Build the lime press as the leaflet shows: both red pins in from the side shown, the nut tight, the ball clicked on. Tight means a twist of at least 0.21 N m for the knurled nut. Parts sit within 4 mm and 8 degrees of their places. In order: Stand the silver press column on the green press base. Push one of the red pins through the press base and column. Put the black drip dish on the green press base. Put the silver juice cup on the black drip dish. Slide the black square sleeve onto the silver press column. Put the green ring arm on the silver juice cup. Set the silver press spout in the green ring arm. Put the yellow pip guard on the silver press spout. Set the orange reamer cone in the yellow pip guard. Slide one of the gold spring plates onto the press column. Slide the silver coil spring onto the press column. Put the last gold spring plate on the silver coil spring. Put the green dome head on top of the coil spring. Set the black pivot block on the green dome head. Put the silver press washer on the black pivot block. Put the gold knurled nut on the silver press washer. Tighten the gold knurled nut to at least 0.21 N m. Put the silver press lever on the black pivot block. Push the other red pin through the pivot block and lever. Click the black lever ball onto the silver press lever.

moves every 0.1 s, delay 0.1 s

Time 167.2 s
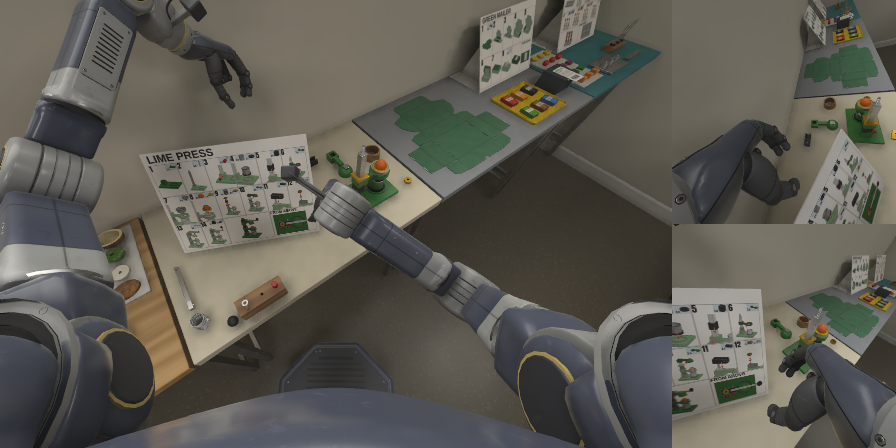C558 R486625337458590512539506592051t515515624i524580625m507581625r490540566l479539559e561620284 L441584389519597485464492407042t515481624i524425625m506425625r490459566l478461560e403564304 E500558

R457503475498485502500e484496508
R457504476499485503500t500499500e485496507
R457507475499486503500e484497505
R458508475499486503500e484497504
R458509475499486504500e485498503
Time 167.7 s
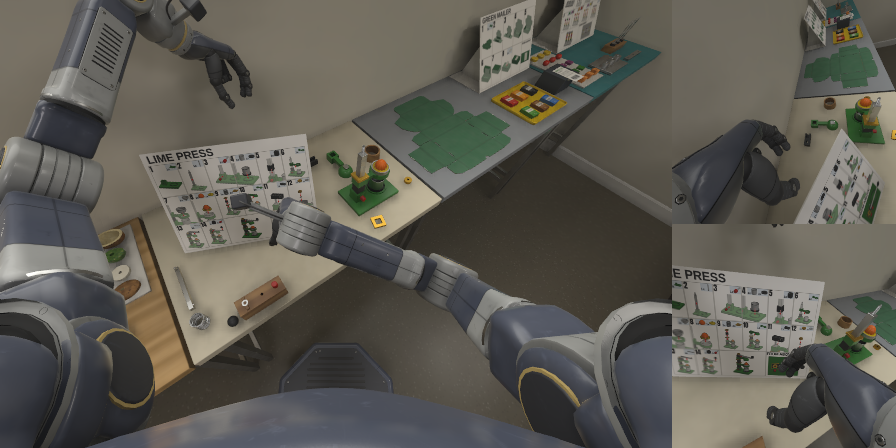C558 R461628323454588496512510599053t515513624i524580625m507581625r490541566l478539560e552618288 L441584389519597485464492407042t515481624i524425625m506425625r490459566l478461560e403564304 E500558

R459511474500486504500e485498502
R460513473500485504500e486498500
R461515472500485504500e486499499
R462517472501485504500e486499499
R464518471502485504500e487499498
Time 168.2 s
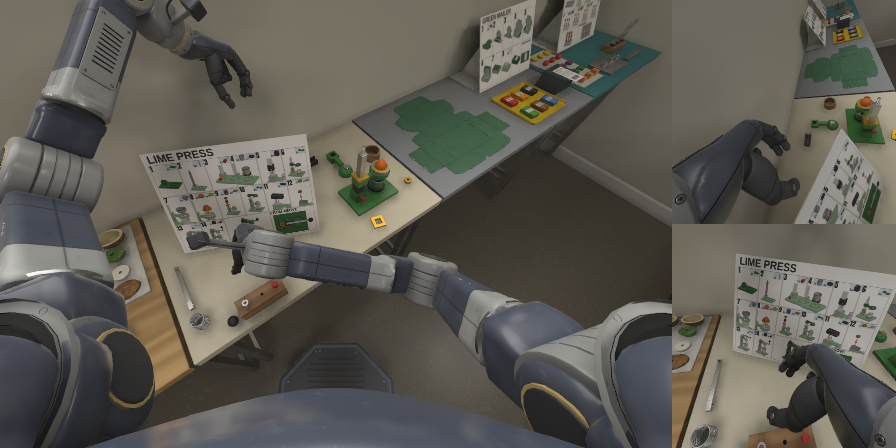C558 R438636308451585482484511598053t515513624i524580625m507581625r490541566l478539560e543616289 L441584389519597485464492407042t515481624i524425625m506425625r490459566l478461560e403563304 E500558

R466519470502485505500e487499497
R467522469502484505500
R469524469503484504500
R472525468503485504500
R475524469503486504500
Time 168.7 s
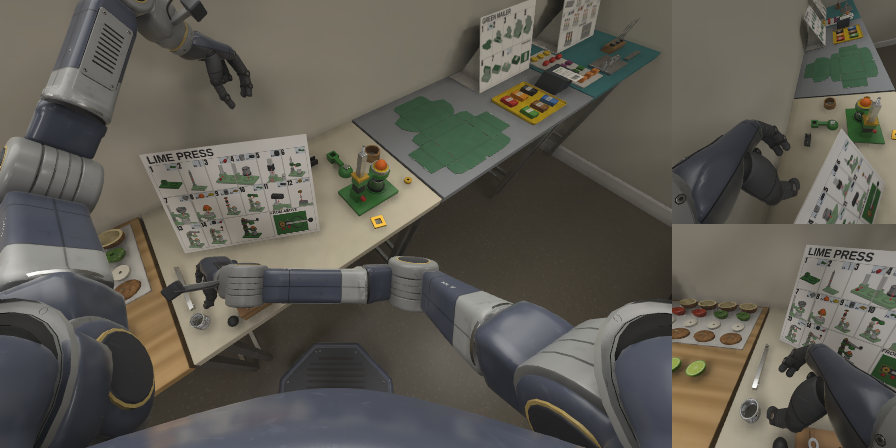C558 R420648292452583471455505589053t515513624i524580625m507581625r490541566l478539560e535616288 L441584389519597485464492407042t515481624i524425625m506425625r490459566l478461560e403564304 E500558

R482520474503488504500
R488515481502492503500
R495508490501496502500
hold
hold
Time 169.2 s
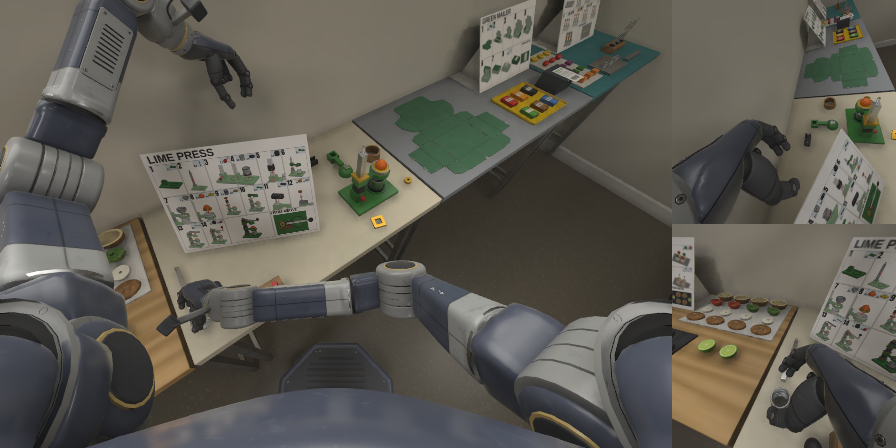C558 R412656281453582466441500581053t515513624i524580625m507581625r490541566l478539560e530616285 L441584389519597485464492407042t515481624i524425625m506425625r490459566l478461560e403564304 E500558

hold
R500511499e498499501
R500521499
R500520500
R501515499500500500500
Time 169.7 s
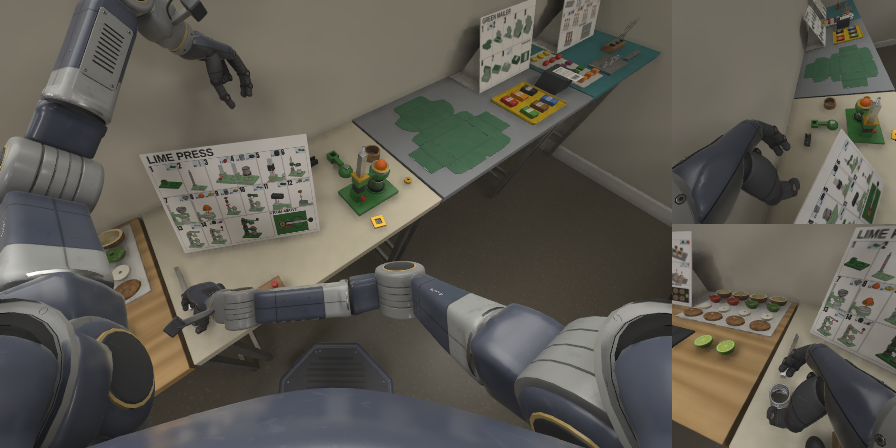C558 R412662282453582466442500581053t515513624i524580625m507581625r490541566l478539560e530616285 L441584389519597485464492407042t515481624i524425625m506425625r490459566l478461560e403564304 E500558

R501513499
R501511499
R501506499
hold
hold
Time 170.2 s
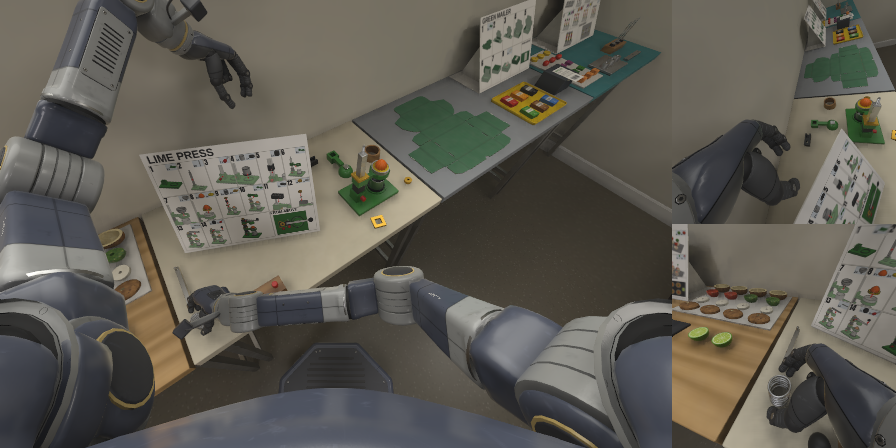C558 R412667282453582466442500581053t515513624i524580625m507581625r490541566l478539560e530617283 L441584389519597485464492407042t515481624i524425625m506425625r490459566l478461560e403563304 E500558

hold
Rt500505500i500495500m500495500
hold
Rt500505500i500495500m500495500
Rt500504500i500495500m500495500
Rt500504500i500495500m500495500
Rt500504500i500495500m500495500
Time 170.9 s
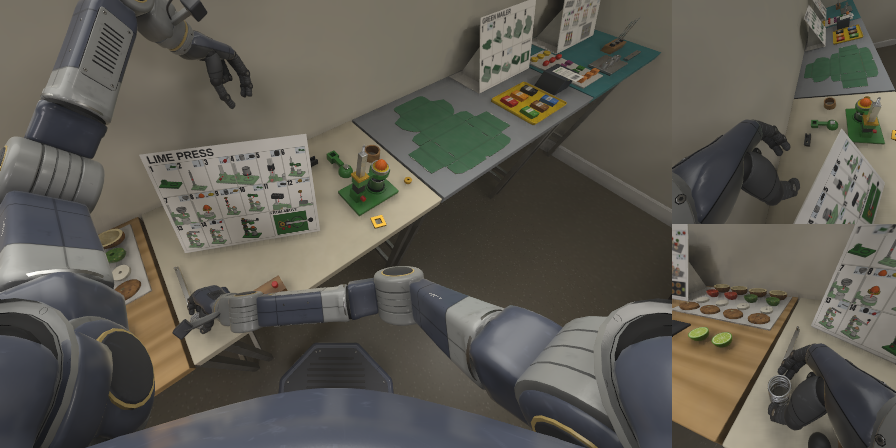C558 R412667282453582466442500581041t515518624i524574625m507575625r490541566l478539560e530617283 L441584389519597485464492407042t515481624i524425625m506425625r490459566l478461560e403563304 E500558

Rt500504500i500495500m500495500
Rt500504500i500495500m500495500
Rt500499500i500501500m500495500
Rt500506499i500498499m500498499r500500499l500500499
Rt501513497i499495498m500496498r500500497l501500497
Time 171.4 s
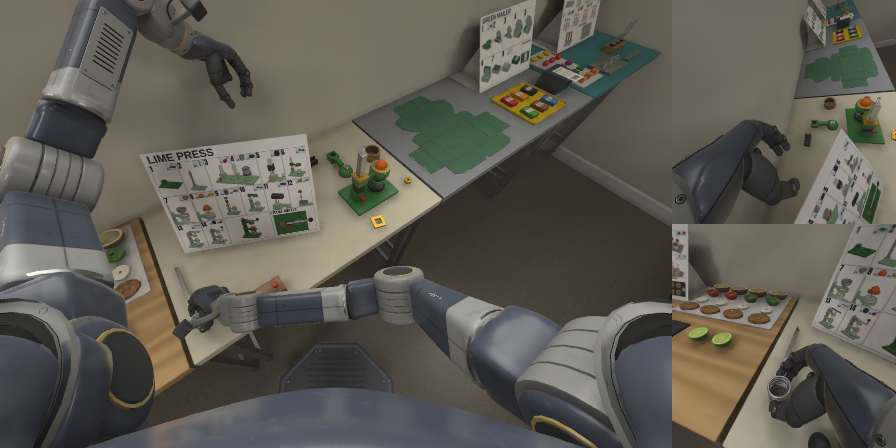C558 R412667282453582466442500581033t515521625i524569626m507568626r490541566l478539560e530617283 L441584389519597485464492407042t515481624i524425625m506425625r490459566l478461560e403563304 E500558

Rt501517497i499493499m499495498
Rt501512498i499495499m499496498r500500497l501501497
Ri499493499m500495498r500500497l501500498
Rt500512497m500494498l500500498
Rr500500497l500500498
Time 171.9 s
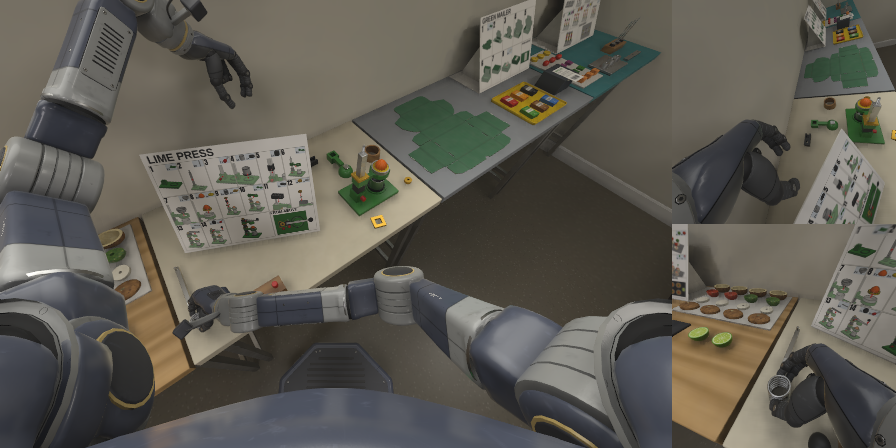C558 R412667282453582466442500581031t515523624i523569625m506568625r490541562l479540556e530617283 L441584389519597485464492407042t515481624i524425625m506425625r490459566l478461560e403563304 E500558

Rl500500498
R501494499t501513497r500501497l500501498
R501484500l500501498
R505477505t502514497i499492498m500494498r500501498l500501498
R511476514r499501498
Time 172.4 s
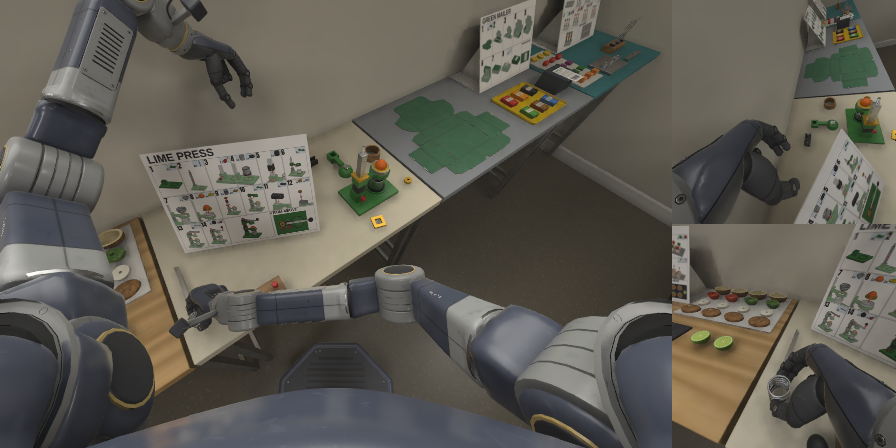C558 R412663282453582466442500581031t515523624i523569625m506568625r490541558l479541552e530617284 L441584389519597485464492407042t515481624i524425625m506425625r490459566l478461560e403563304 E500558

R518477523500501499500m500493498l500501499e516494516
R525478531t501515497e522493517
R530477534499501499500t501516496r500501499e527495515
R532475534499501500500t501517496i499491498e528494514
R532473532500501500500
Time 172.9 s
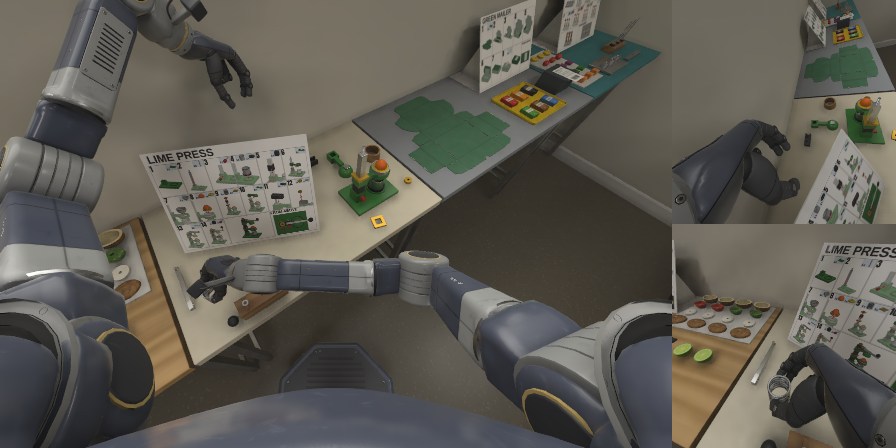C558 R424651297453582467443501582030t515523624i523568625m506568625r490542556l478542551e540615290 L441584389519597485464492407042t515481624i524425625m506425625r490459566l478461560e403563304 E500558

R533472531500501499500
R534472529499502499500
R534471528
R535471527500502500500e526489509
R536470527500502500500
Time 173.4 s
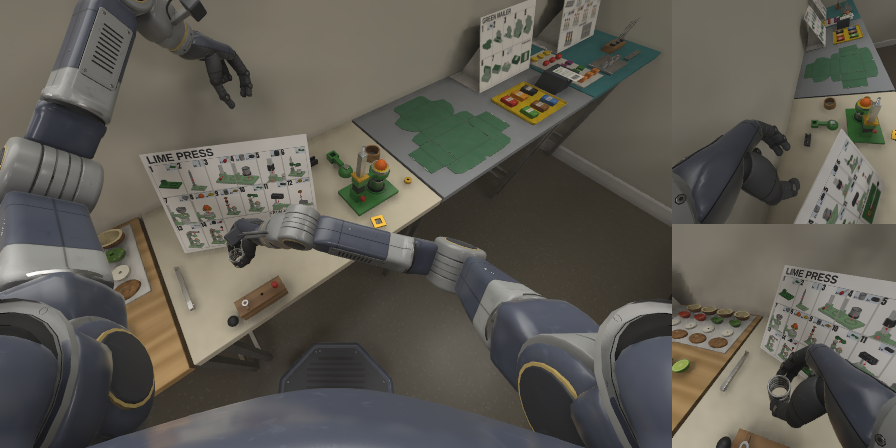C558 R442636314453582468446502584030t515523624i523568625m506568625r490543556l478542551e555612295 L441584389519597485464492407042t515481624i524425625m506425625r490459566l478461560e403564304 E500558

R536471526500502500500
R537472526500502500500
R537473525500502499500
R538473526500502499500e524486505
R538474527500503500500e524486504
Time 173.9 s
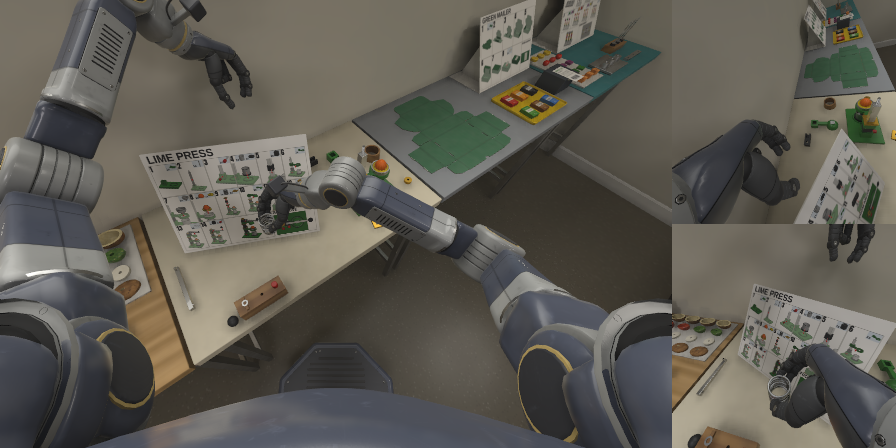C558 R461621329452582470450502586030t515523624i523568625m506568625r490543556l478542551e569606298 L441584389519597485464492407042t515481624i524425625m506425625r490459566l478461560e403564304 E500558

R538476528500503500500e522487502
R539478528500503500500e520488500
R539480529500503500500e518488500
R539482531500503500500e516489500
R539485532500503500500e514489500
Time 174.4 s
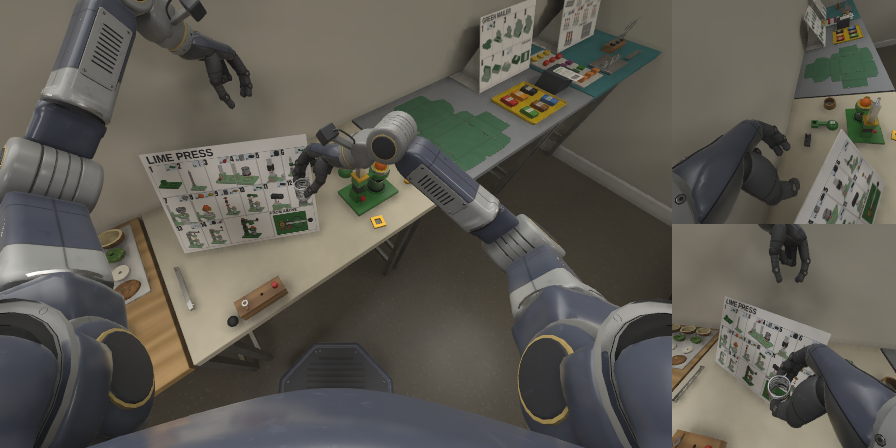C558 R482609345450582473455502589030t515523624i523568625m506568625r490543556l478542551e581599298 L441584389519597485464492407042t515481624i524425625m506425625r490459566l478461560e403564304 E500558

R538487533500503500500e512489501
R538490535501504500500e509490502
R537493537501504500500e506490503
R536496537500503500500e503489505
R534498538501503500500e501489506
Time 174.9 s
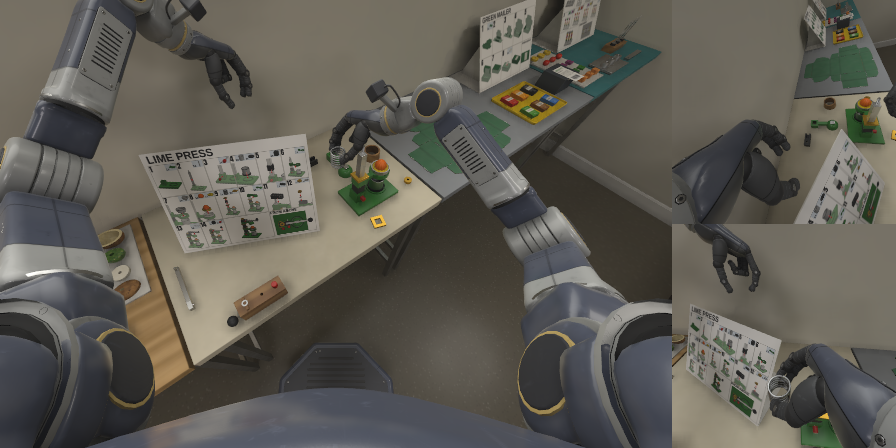C558 R502603365448582477461501592030t515523624i523568625m506568625r490543556l478542551e587594299 L441584389519597485464492407042t515481624i524425625m506425625r490459566l478461560e402564304 E500558

R533501538501504500500e498489508
R528502533e496490508
R521503526501502500500e495492508
R513502516501502500500
hold
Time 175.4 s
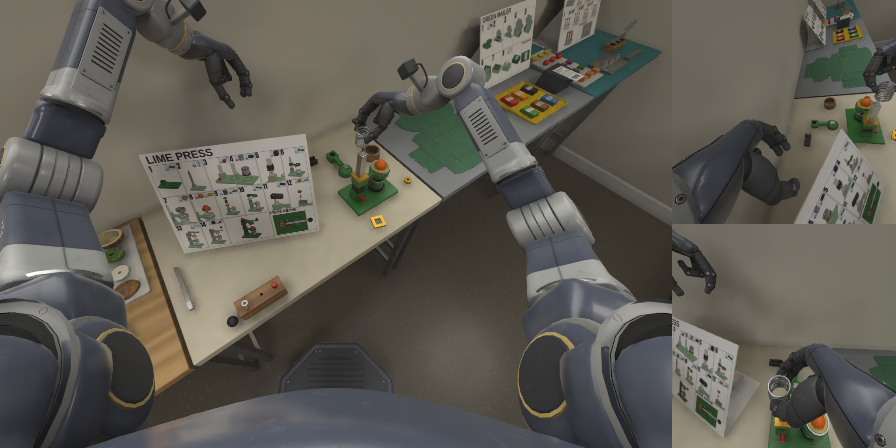C558 R517604383447582480465500594030t515523624i523568625m506568625r490543556l478542551e586588302 L441584389519597485464492407042t515481624i524425625m506425625r490459566l478461560e402563304 E500558

R501499499
hold
hold
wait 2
R499499499
hold
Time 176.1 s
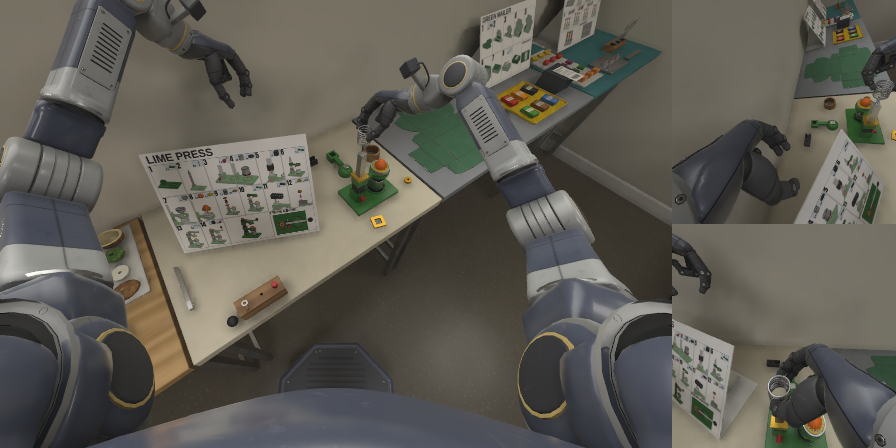C558 R518604384447582480465500594030t515523624i523568625m506568625r490543556l478542551e586588302 L441584389519597485464492407042t515481624i524425625m506425625r490459566l478461560e402563304 E500558

hold
hold
R501508498500500501500
R501517498
R501520498500500501500
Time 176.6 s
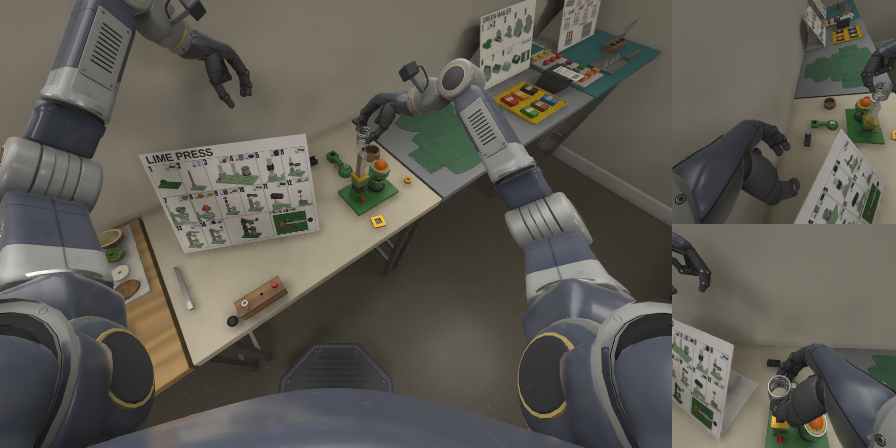C558 R518607384446582480465500594030t515523624i523568625m506568625r490543556l478542551e586589302 L441584389519597485464492407042t515481624i524425625m506425625r490459566l478461560e402563304 E500558

R501519498
R501514498
R500509498
R500507499
R500506499
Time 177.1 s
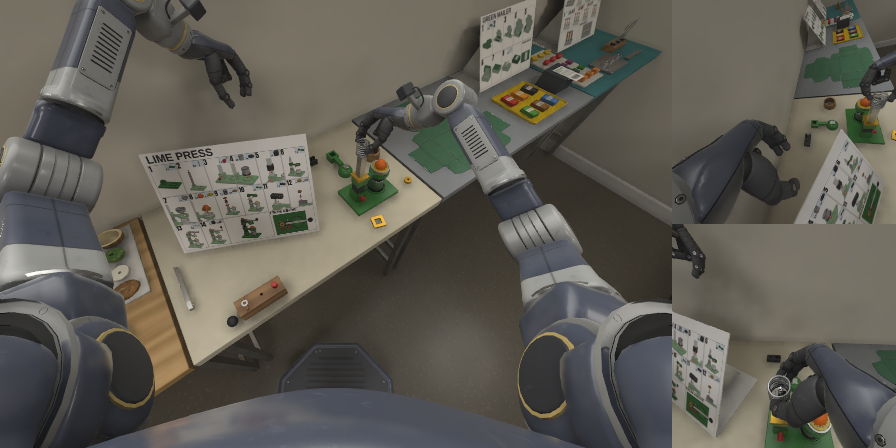C558 R518615384446582480465500594030t515523624i523568625m506568625r490543556l478542551e585594300 L441584389519597485464492407042t515481624i524425625m506425625r490459566l478461560e402563304 E500558

R500503499
hold
hold
R501511498
R501524498e497507496
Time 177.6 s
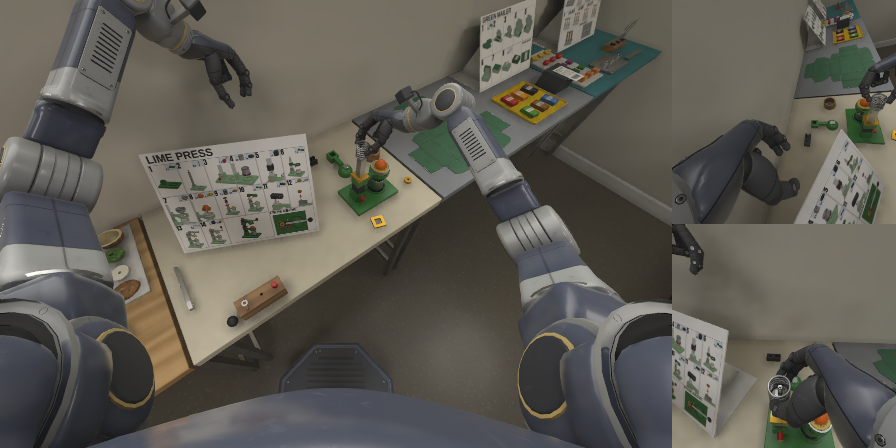C558 R518617384446582480465499594030t515523624i523568625m506568625r490543556l478542551e584594300 L441584389519597485464492407042t515481624i524425625m506425625r490459566l478461560e402563304 E500558

R500531498e496509495
R500531499
R500526499
R500519499
R500513498
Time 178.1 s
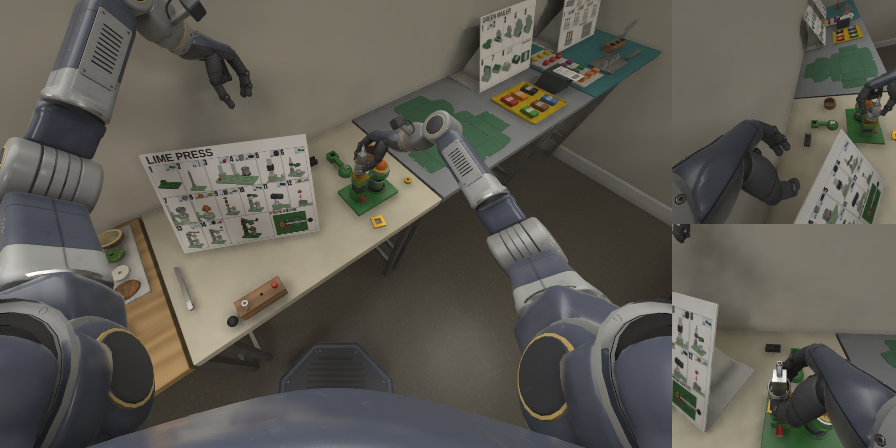C558 R518633384446582480465500594030t515523624i523568625m506568625r490543556l478542551e582600297 L441584389519597485464492407042t515481624i524425625m506425625r490459566l478461560e402564304 E500558

R501508498
R501503499
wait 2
Rt501508499i500495499m500496499
Rt501500500i500499500m500499500
Rt500499500i500502500m500502500
